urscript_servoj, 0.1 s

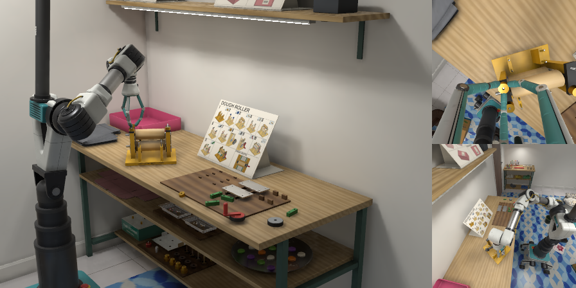R joints 128 -19 -111 70 130 -75 154, 534 266 970, 0 0 -100, 21 -98 0, 20, tips 0 -17 199, 13 8 199, -15 8 199. Torso joints 272. Base. Camera -722 -2022 1663, 58 76 -29, 79 -61 -1
servoj([2.2285, -0.3234, -1.9456, 1.2152, 2.2771, -1.3050, 2.6957])
rq_move(226)
set_thumb([0.000, -0.017, 0.199])
set_index([0.013, 0.008, 0.199])
set_middle([-0.015, 0.008, 0.199])
set_torso([0.272])
set_base([0.000, 0.000, 0.0000])

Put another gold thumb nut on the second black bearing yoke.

servoj([2.2270, -0.3227, -1.9444, 1.2161, 2.2756, -1.3054, 2.6892])
rq_move(247)
set_thumb([0.000, -0.015, 0.198])
set_index([0.010, 0.007, 0.198])
set_middle([-0.012, 0.006, 0.198])
set_base([0.000, 0.000, 0.0002])
